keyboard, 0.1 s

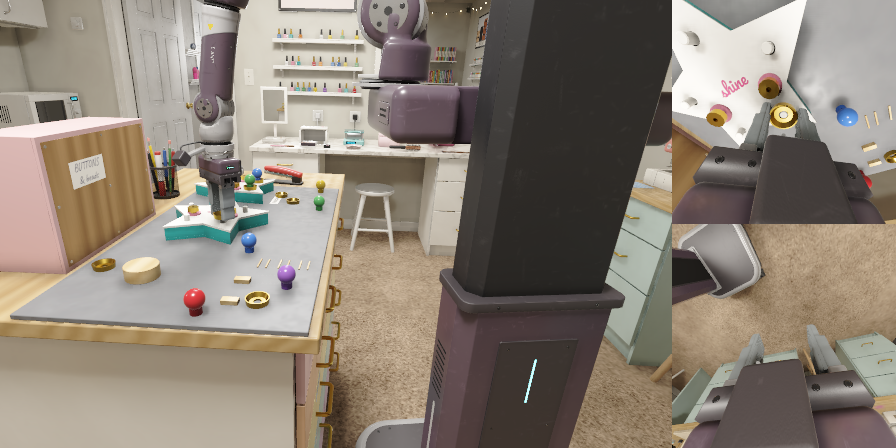R 511 170 1048, 0 100 0, 13 0 99, 63. L -246 279 822, 0 100 0, 69 0 -72, 38. Base. Camera 348, 1 35 94, 100 -2 0

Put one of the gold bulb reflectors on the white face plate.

L> f3 x6
